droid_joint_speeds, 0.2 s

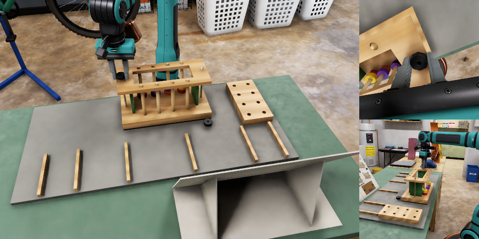R joints 18 -14 105 0 89 166, 489 -137 182, 0 0 -100, -6 -100 0, 29. Camera 1290 29 749, -72 2 -70, 4 100 -1

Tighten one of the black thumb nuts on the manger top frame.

[-0.01, -0.02, 0.02, -0.01, -0.04, -1.93, 0.60]
